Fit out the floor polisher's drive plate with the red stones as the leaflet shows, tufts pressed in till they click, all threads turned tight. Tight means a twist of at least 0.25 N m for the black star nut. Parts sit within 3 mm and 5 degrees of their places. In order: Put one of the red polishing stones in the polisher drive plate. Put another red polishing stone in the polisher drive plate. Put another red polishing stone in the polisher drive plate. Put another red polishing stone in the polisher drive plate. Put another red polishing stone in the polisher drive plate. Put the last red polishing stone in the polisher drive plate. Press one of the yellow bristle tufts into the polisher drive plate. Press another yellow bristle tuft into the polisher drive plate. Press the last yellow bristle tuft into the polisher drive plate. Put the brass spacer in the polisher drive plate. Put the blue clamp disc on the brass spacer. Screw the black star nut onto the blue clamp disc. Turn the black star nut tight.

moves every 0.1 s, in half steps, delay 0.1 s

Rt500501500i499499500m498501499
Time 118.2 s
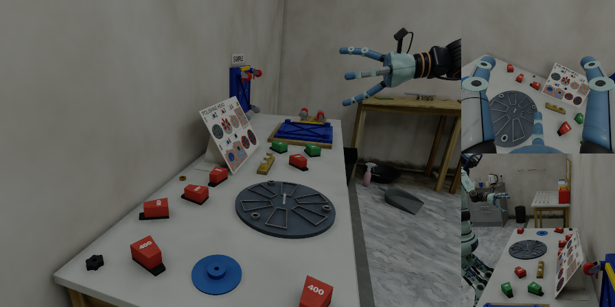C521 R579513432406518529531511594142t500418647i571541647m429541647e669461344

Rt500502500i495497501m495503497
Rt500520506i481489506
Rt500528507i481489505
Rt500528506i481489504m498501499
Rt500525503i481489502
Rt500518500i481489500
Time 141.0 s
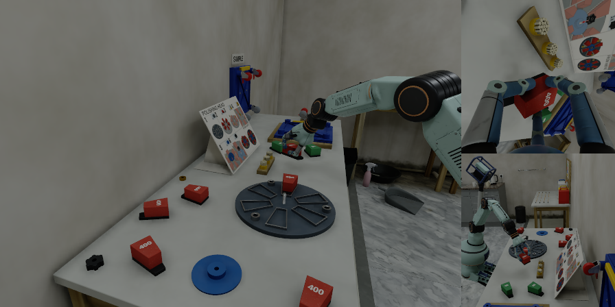C521 R561594510467579552505446584040t500487642i515514648m456524650e613522401

R431492436500490500500
R431498436500490500500
R433498433500488500500
R436498430500488500500
R440498430500490500500
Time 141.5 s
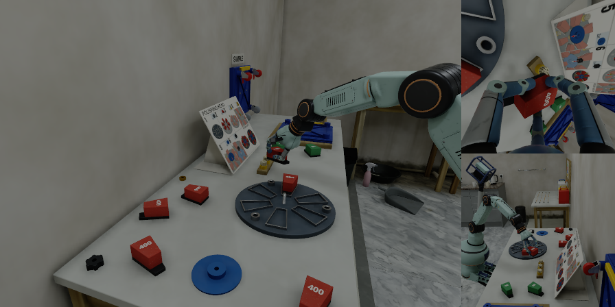C521 R543593492462579548497447585040t500487642i515514648m456524650e609517392

R444500425500490500500
R450500423500490500500
R459506419498490501500
R468518420498490501500
R477534427500490500500
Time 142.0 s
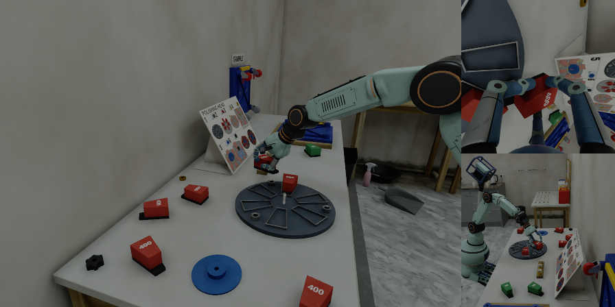C521 R529594471458579544489447584040t500487642i515514648m456524650e607513382

R486544439499492498500
R492538456
R497522474500498500500
R500510487
hold
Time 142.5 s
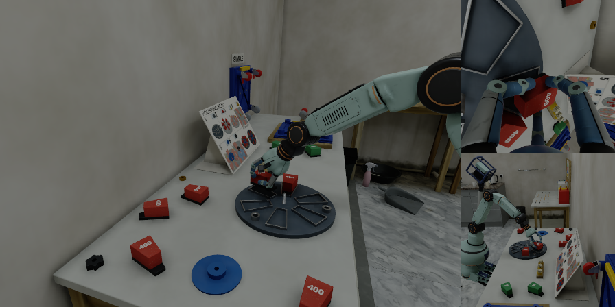C521 R526603459456579542485447583040t500487642i515514648m456524650e607511377

hold
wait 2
R502500499502498499500
R499506498504498499500
R497508497506498500500
R497510497506498500500
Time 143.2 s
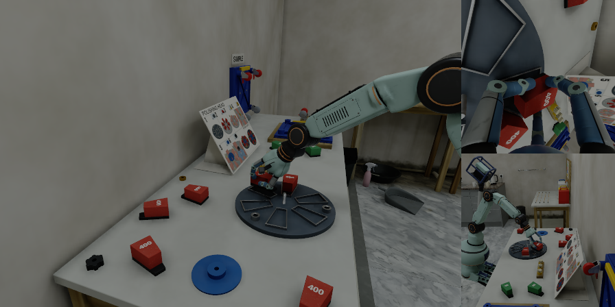C521 R526604459456579543484446583040t500487642i515514648m456524650e606512377

R499510496506498500500
R499510496506498500500
R499508498
R500510500
R502510499
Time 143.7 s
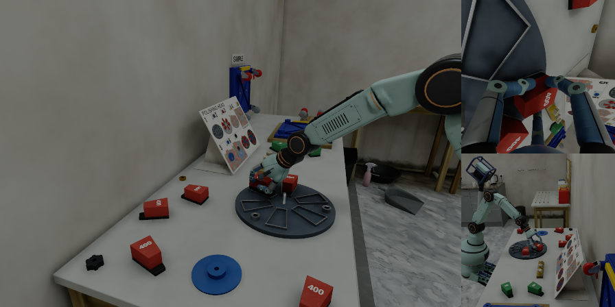C521 R526607458455576546483442580040t500487642i515514648m456524650e605512377

R502510499
R502510499
R500508500
hold
hold
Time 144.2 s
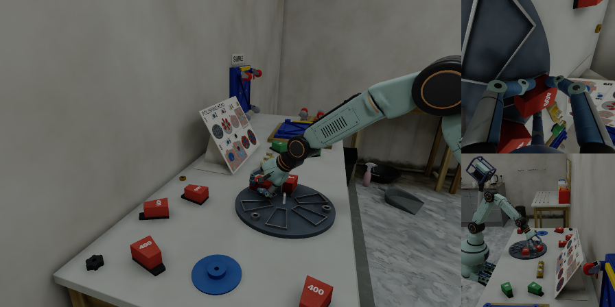C521 R526610458455576546483442580040t500487642i515514648m455524650e604513378

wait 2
Rt500487500i508505500m492504500
Rt500490498i507504498m488507499
Rt500491496m485509498
Rt500493500i509505499m493505498
Rt500494505i507501501m502500499
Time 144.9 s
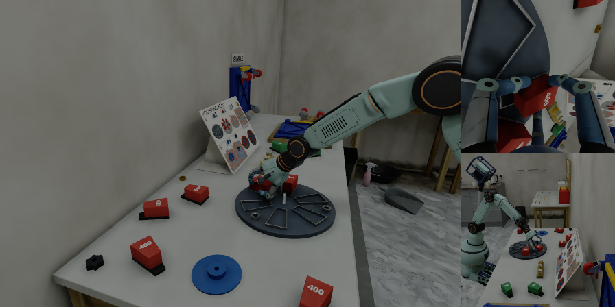C521 R526609458455576546483442580058t500477640i521517646m446530650e604513378

Rt500495506i505499501m504499499
Rt500498505m504499499
Ri500498500m503499498
Rt500499501m503499498
Ri500499500
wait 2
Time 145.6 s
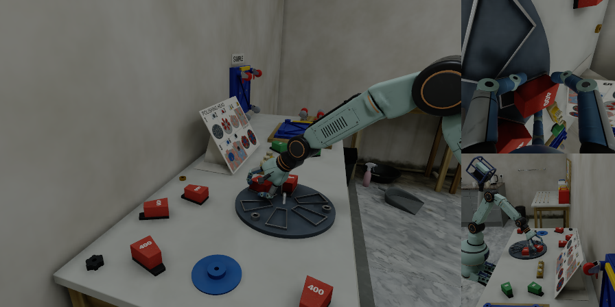C521 R526609458455576546483442580064t500470646i528516647m450529646e604513378

R500490500
R498476501
R493454494
R486438486
R470440471
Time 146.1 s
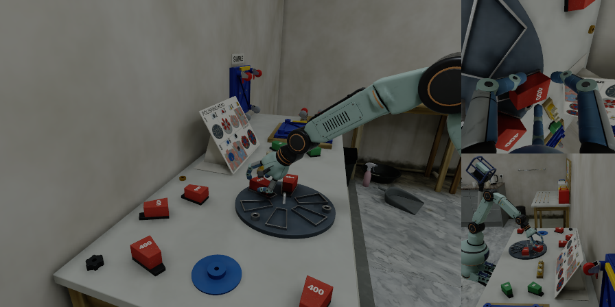C521 R525602457455576546483442580064t500470646i528516647m450529646e606511376

R456458457
R443476444
R433492433499498503500
R426500427
R425502423
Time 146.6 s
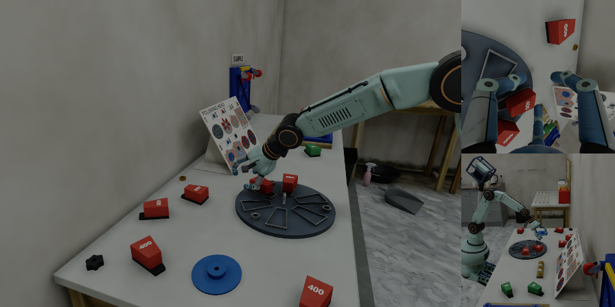C521 R511594443454576546483442580064t500470646i528516647m450529646e605510371

R425500423
R424500421499498503500
R424500421
R423500424499498503500
R423502424
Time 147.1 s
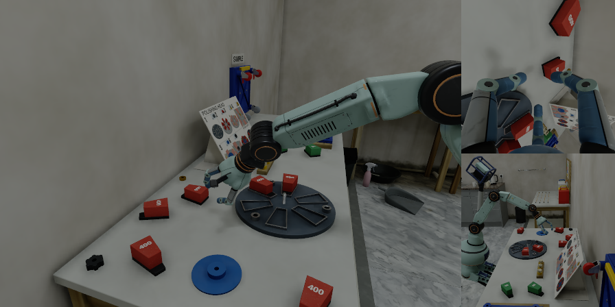C521 R490594421453576545483442580064t500470646i528516647m450529646e596514366

R422502422501498502500
R424500421501498504500
R424500421500498504500
R422500422
R423502424
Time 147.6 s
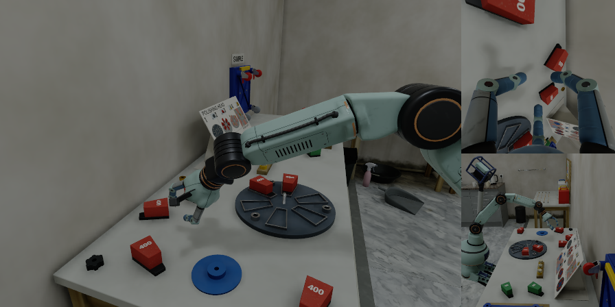C521 R469594400451575544483442580064t500470646i528516647m450529646e584523361

R425502425499498503500
R429502428
R438510437501498502500
R448520447501498502500
R463524464
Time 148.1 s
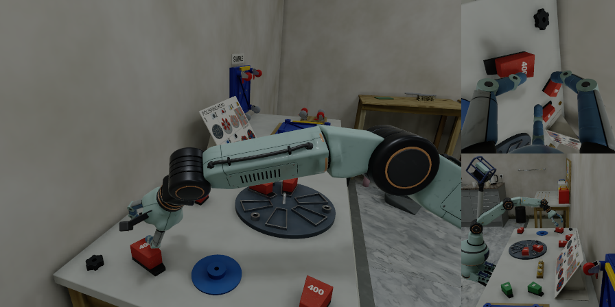C521 R450596381450575543483443580064t500470646i528516647m450529646e569540353

R477524479
R490516489
R497506497
hold
hold
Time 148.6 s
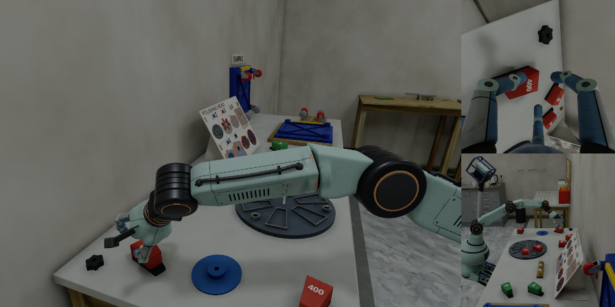C521 R446600376450575543483442580064t500470646i528516647m450529646e564549350

hold
hold
R502506499501498502500
R503514497501496502500
R504526499
R502536499
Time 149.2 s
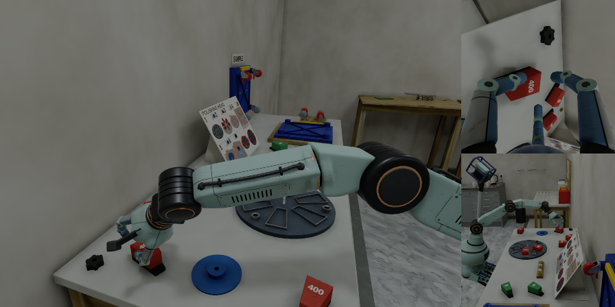C521 R447602376448574543482442579064t500470646i528516647m450529646e565547350

R500542500
R500542500
R500532500
R500518500
R500508500
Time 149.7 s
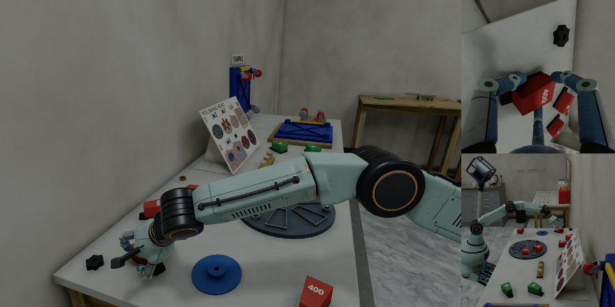C521 R447612376448574543482442579064t500470646i528516647m450529646e564549350

hold
hold
Rt500508500i492495500m509494500
Rt500511500m514491500
Ri491495500m514492500
Ri494496500m513493500
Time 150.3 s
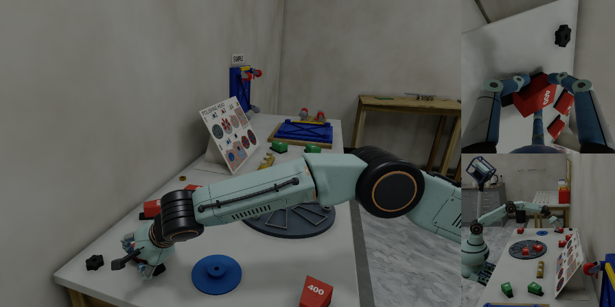C521 R447612376448574543482442579048t500478646i522512647m458524647e564549350

Rt500505500i492496499m514493499
Rt500507500i489495498
Rt500509499i487496497
Rt500510498i486498496m513492498
Rt500509497i487501495
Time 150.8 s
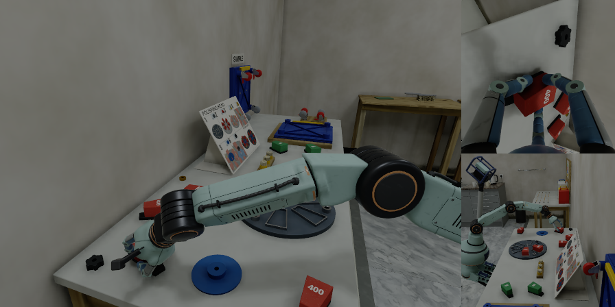C521 R447612376448574542482442579040t500481648i516507647m459524648e564549350

Rt500507495i490504495
hold
hold
R501492502
R504478505500498500500
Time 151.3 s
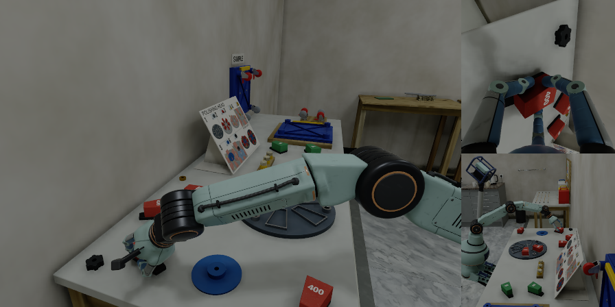C521 R447612376448574543482442579038t500485645i514508645m457525648e564549350

R511456519497494499500
R520440535496490495500
R532430552495484491500
R543432563492478490500
R556446571492476490500
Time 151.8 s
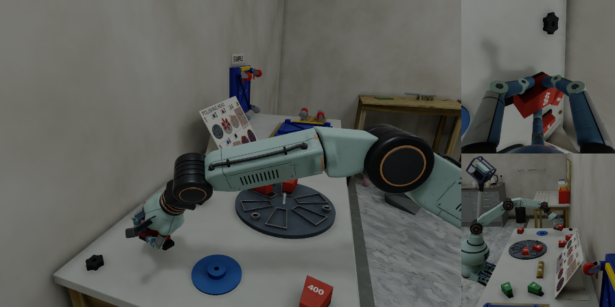C521 R452599385448578535472445579038t500485645i513508645m456524648e569540355

R563466573495474491500
R570484568497472491500
R575494564497472491500
R579496558498472494500
R581498553499470496500
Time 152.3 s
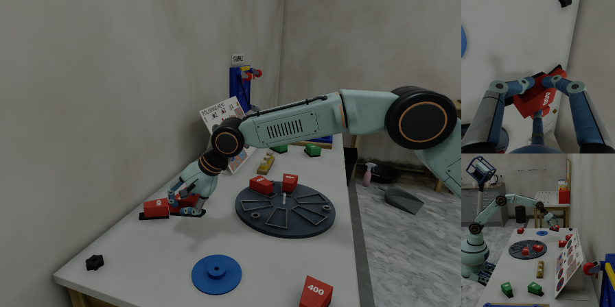C521 R470593403447583518449452571038t500485645i513508645m456524648e583525366

R583498550500472496500
R582498549501472497500
R582500544500472500500
R584500543500472504500
R584498543500472506500
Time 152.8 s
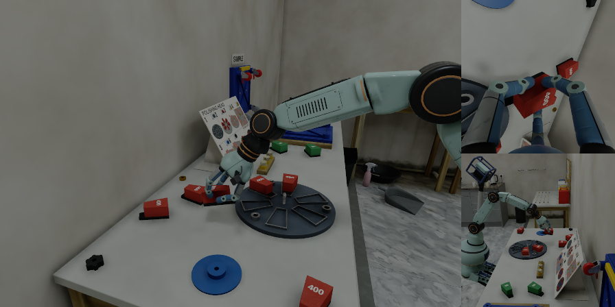C521 R492593416444583504432451555038t500485645i513508645m456524648e597515372

R584500543500472506500
R583510546501472508500
R579520547500474511500
R570534545498476511500
R556544537499480509500
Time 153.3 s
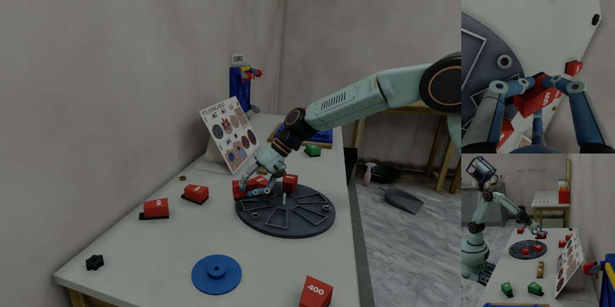C521 R514596428437577489425445537038t500485645i513508645m456524648e607511377

R539540526500486506500
R525528516500490504500
R512512508
hold
hold
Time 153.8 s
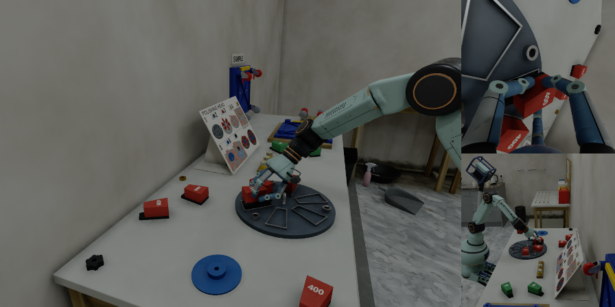C521 R522604433435574481425442530038t500485645i513508645m456524648e607514384

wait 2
R499502498503500501500
R501506497507500502500
R501508497511502502500
R501510497513502501500
R501510497509500501500
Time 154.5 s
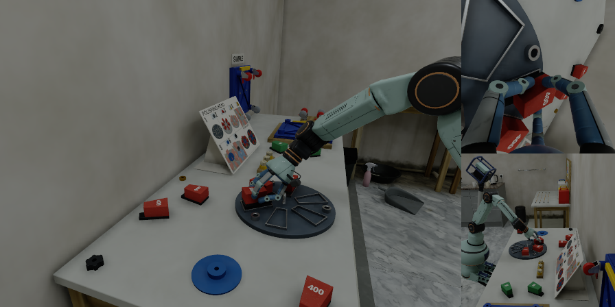C521 R522605433434574485425439528038t500485645i513508645m456524648e607514383

R502510499
R500510500
R500510500
R500510500
R500510500
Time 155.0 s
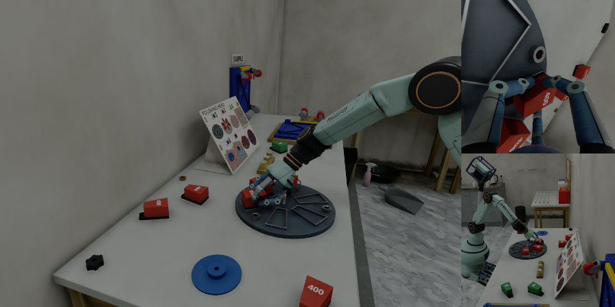C521 R522608433434574488426438526038t500485645i513509645m456524648e607514383

hold
hold
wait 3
Rt500487500i507504499m491505500
Rt500491497m485508499
Rt500491497i507504499m483510498
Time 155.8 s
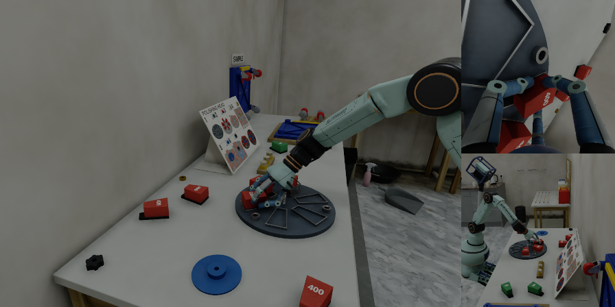C521 R522609433434574488426438526045t500480644i515510644m454525648e606514383

Rt500488500i508504500m492505499
Rt500490503i510505501m503499499
Rt500493504i508504502m508497500
Ri504502502m507497500
Rt500499502
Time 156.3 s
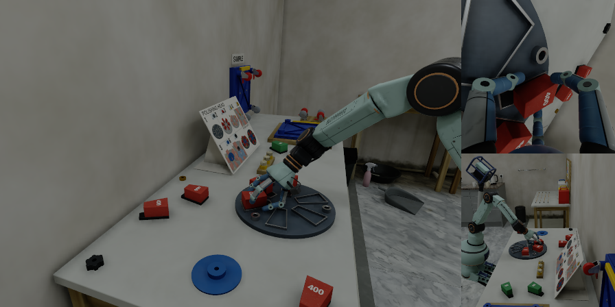C521 R522609433434574488426438526068t500467645i527516645m447530647e606514383

Rt500498503
hold
Rt500496502
R497504499t500495501
R497502499t500494500
R497496499501500502500t500493499
R497482497t500493498
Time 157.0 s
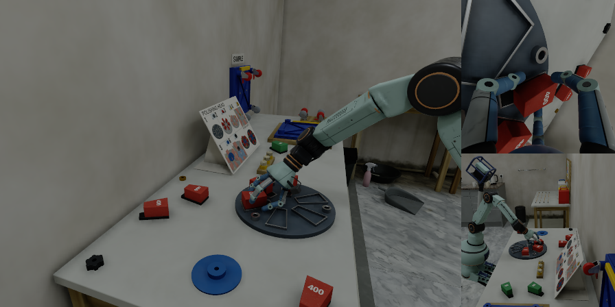C521 R522609433434574488426438526066t500467647i528517646m449529647e606514383

R501458491500498500500t500495498
R505438479500496500500t500502499
R512438457499492498500t500504501
R517450436499488496500t500505501
R521472418499482496500t500503501
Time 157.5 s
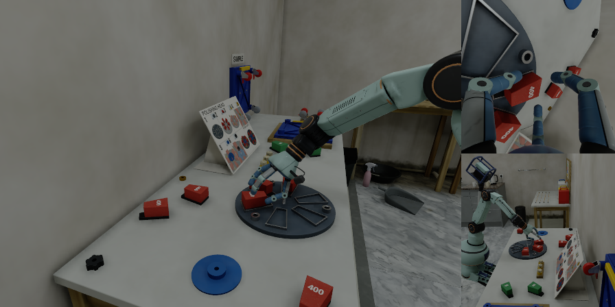C521 R523597428435574486425438523069t500463646i528516646m449529647e611509377

R525488407498480494500
R528496402498480494500
R528500398498478494500
R528500396498478494500
R526500399500480494500
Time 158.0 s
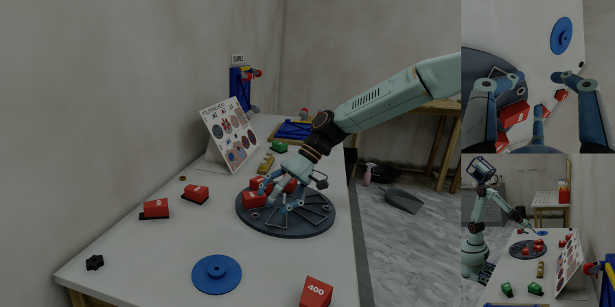C521 R530594402441577475419442510067t500466647i528516646m449529647e619502364

R526500399500480494500
R529500400499478492500
R527500400499478492500
R526500399498478494500
R526500399498480494500
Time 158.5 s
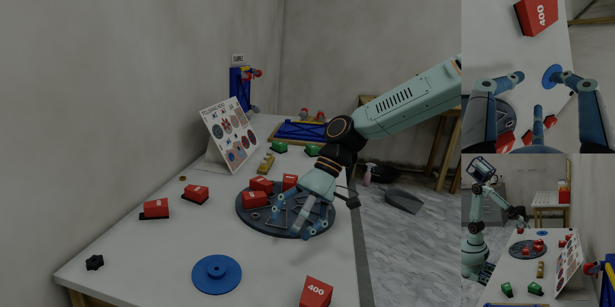C521 R538594374452580465416447494067t500466647i528516646m449529647e629498354

R527502400500480494500
R524514410500482496500
R519526425500484496500
R513530448500488496500
R510526469499492498500
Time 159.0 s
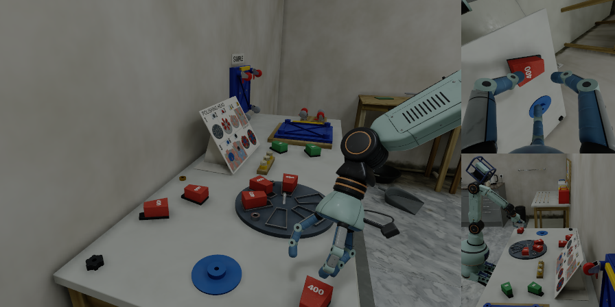C521 R546597349462583459416451479067t500466647i528516646m449529647e637496351

R505514485
hold
hold
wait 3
R499506503500502500500
R497514503499504498500
